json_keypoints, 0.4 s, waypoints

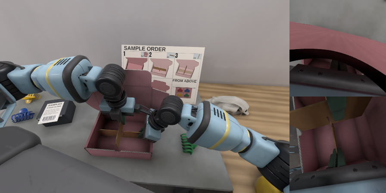R 390 116 870, -11 46 -88, 97 24 1, 2. L 392 195 932, 0 0 -100, 25 -97 0, 2. Base. Head 19 46. Camera 178 26 1341, 66 22 -72, 32 -95 0
{"right": {"points": [403.0, 61.9, 976.3, 379.0, 113.7, 870.2, 400.6, 119.2, 870.3]}, "left": {"points": [391.3, 195.2, 1051.9, 394.6, 184.4, 931.9, 389.1, 205.9, 931.9]}, "base": [0.0, 0.0, 0.000], "head": [0.329, 0.801]}

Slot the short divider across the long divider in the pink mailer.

{"right": {"points": [403.3, 62.0, 975.4, 380.3, 114.0, 869.2, 399.9, 118.9, 869.3]}, "left": {"points": [392.6, 194.6, 1019.8, 395.6, 184.8, 899.8, 390.8, 204.2, 899.8]}, "base": [-0.1, 0.1, 0.000]}
